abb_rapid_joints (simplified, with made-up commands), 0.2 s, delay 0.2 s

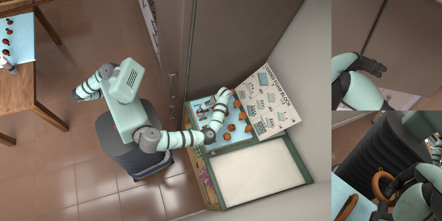R joints 73 35 -62 67 -121 139 13, 450 -129 955, -8 0 -100, -96 29 8, 0, tips 15 29 90, 16 46 91, 5 37 56. L joints -57 17 0 109 6 0 -6, 83 384 692, 17 29 -94, -98 8 -16, 81, tips 13 10 103, 18 -89 104, 3 -90 105. Torso joints 286. Base. Camera 22 -555 2216, 15 39 -91, 90 -43 -3
T_ROB_R: MoveAbsJ [72.5,35.1,-61.8,67.3,-121.5,138.8,13.4], v10, fine, tool0;
T_ROB_R: g_MoveTo 0.0;
T_ROB_R: Set_thumb [15.2,29.0,90.0];
T_ROB_R: Set_index [16.1,46.3,91.3];
T_ROB_R: Set_middle [5.3,36.6,55.9];
T_ROB_L: MoveAbsJ [-57.2,17.3,0.1,108.9,5.8,-0.4,-5.6], v10, fine, tool0;
T_ROB_L: g_MoveTo 80.6;
T_ROB_L: Set_thumb [12.8,10.3,103.3];
T_ROB_L: Set_index [17.8,-89.0,104.3];
T_ROB_L: Set_middle [3.4,-89.5,105.2];
Set_torso [286.1];
Set_base [0.0,0.0,0.0];

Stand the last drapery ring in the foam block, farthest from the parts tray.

T_ROB_R: MoveAbsJ [66.5,23.1,-50.2,62.1,-123.8,127.0,36.6], v300, fine, tool0;
T_ROB_R: Set_thumb [14.8,31.6,89.0];
T_ROB_R: Set_index [16.5,43.5,89.7];
T_ROB_R: Set_middle [5.2,36.7,56.6];
